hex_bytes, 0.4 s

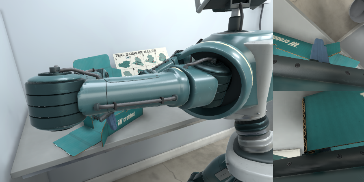R -55 392 886, -44 83 36, -64 0 -77, 9. L -112 351 618, 12 97 21, -63 24 -74, 0. Base. Camera 421, -2 33 94, 100 7 0

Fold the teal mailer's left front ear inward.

800800800800800800EF46C8A5C95685E8817DCFFF800800800
